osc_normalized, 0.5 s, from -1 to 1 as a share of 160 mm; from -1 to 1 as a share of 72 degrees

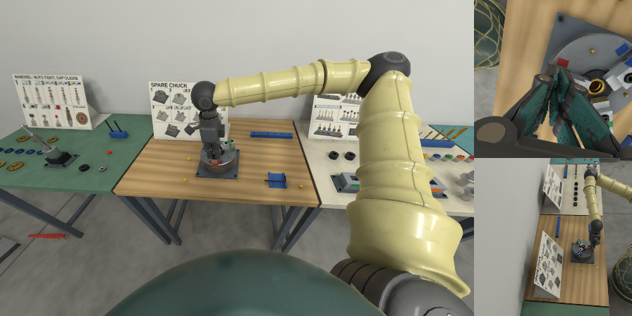R 594 -51 994, 1 0 -100, 95 -31 1, 3. Base. Head -15 45. Camera 129 -22 1426, 68 -18 -71, -26 -97 0

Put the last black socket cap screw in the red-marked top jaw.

[0.002, -0.004, -0.025, 0.000, 0.000, 0.000, 1.00, 0.000, 0.000, 0.000, 0.000, 0.000]
